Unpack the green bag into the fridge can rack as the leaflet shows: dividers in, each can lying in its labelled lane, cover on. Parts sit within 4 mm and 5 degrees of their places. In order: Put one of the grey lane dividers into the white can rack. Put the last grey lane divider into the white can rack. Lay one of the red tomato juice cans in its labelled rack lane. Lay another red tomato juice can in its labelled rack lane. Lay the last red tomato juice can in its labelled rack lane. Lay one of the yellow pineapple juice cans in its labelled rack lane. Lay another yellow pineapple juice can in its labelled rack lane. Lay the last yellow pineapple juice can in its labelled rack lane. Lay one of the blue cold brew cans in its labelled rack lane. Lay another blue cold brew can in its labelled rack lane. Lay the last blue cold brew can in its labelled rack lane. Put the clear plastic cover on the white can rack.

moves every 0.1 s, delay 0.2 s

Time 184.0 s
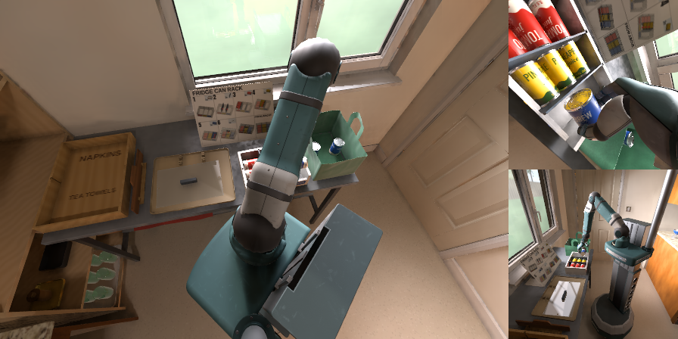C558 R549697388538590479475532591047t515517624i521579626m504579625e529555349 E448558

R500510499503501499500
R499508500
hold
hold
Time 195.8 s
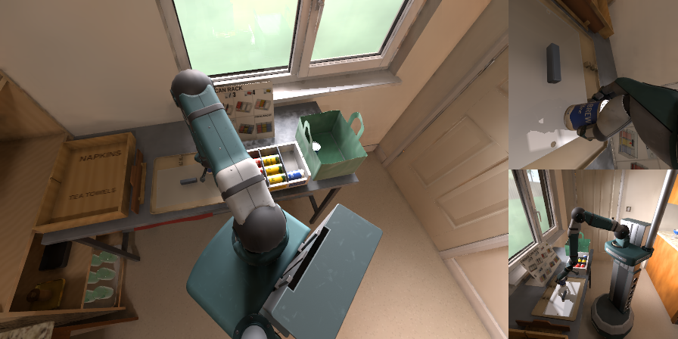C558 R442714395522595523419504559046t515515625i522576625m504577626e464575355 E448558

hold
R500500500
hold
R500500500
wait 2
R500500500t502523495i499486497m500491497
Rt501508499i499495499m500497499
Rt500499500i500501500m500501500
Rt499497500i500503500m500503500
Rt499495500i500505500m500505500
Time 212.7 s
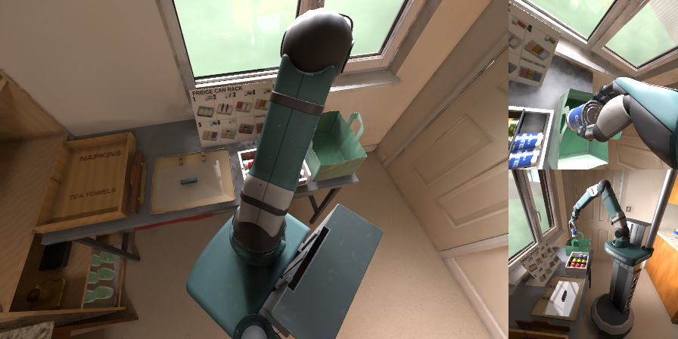C558 R556636418500598480528519594048t515515624i522577626m504578626e523536330 E448558

R445520493500491501500
R446523493500492501500
R447525493500492501500
R447526493500491501500
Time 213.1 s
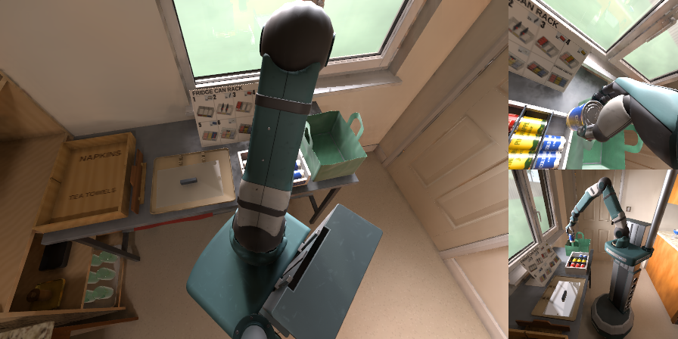C558 R533644414502598481515519597048t515515624i522577626m504578626e515533328 E448558

R447527493500491501500
R448528493500491501500
R448529492500490501500
R449529491499490501500
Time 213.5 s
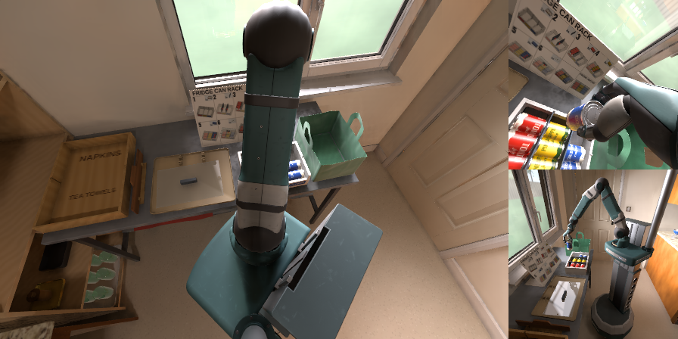C558 R512656411503598481502519598048t515515624i522577626m504578626e509534331 E448558

R449529491499490501500
R449530491500490501500
R449530490500489501500
R449530490499489500500
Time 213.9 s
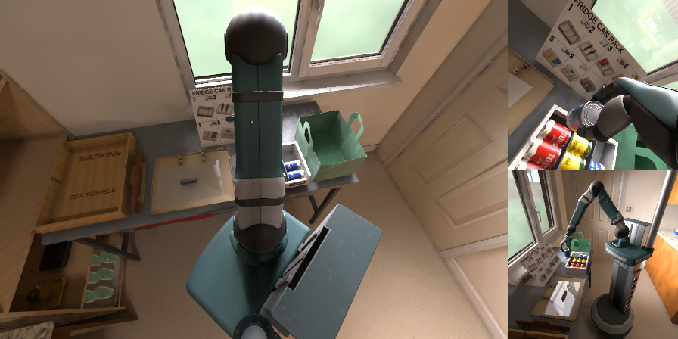C558 R491669406505598481487520597048t515515624i522577626m504578626e501539337 E448558

R449530490499489500500
R450530490500489501500
R450530490500489501500
R450531490499490501500
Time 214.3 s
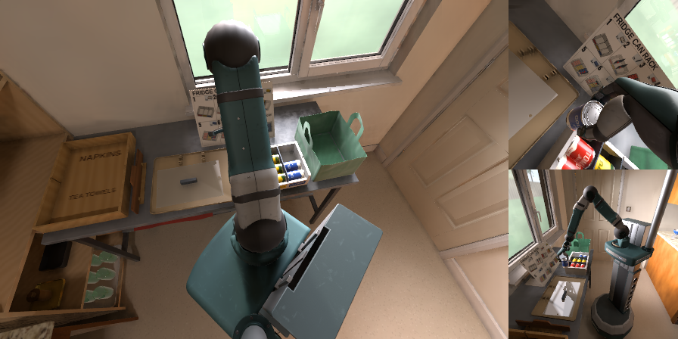C558 R470682402508598481471521593048t515515624i522577626m504578626e490546344 E448558

R450531489499490500500
R452531490500490500500
R465532492500493500500
R479532495500496501500
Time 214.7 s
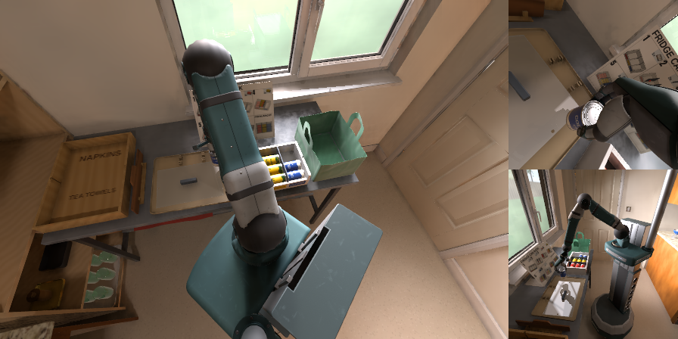C558 R450695397511598481457522587048t515515624i522577626m504578626e477556349 E448558

R490526498
R496517499
R499507500
R500502499500500500500
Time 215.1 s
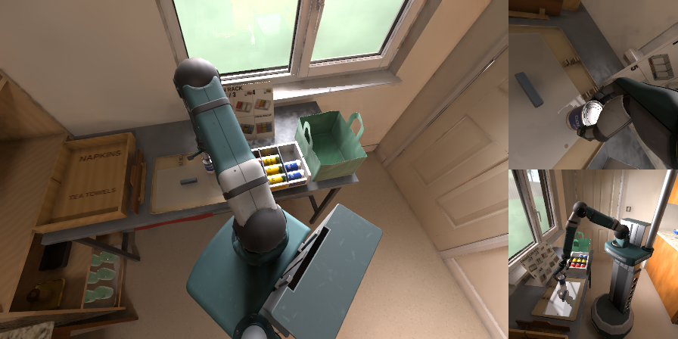C558 R442708395512598482452522585048t515515624i522577626m504578626e469567353 E448558

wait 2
R500500500t501524495i499483496m500490497
Rt500508499i499494499m500497499
Rt500499500i500501500m500501500
Rt500497500i500503500m500503500
Rt500496500i500505500m500505500
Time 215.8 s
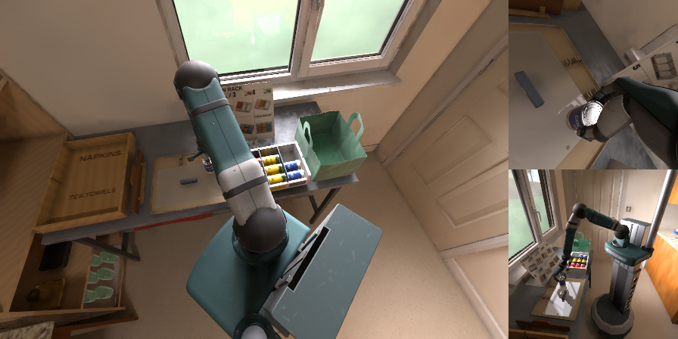C558 R442709396512598482452521585048t515514624i522577625m504578626e468569354 E448558

Rt500493500i500509500m500509500
Rt500495500i500507500m500505500
Rt500498500i500503500
R500500500500501501500t500495500i500505500m500505500
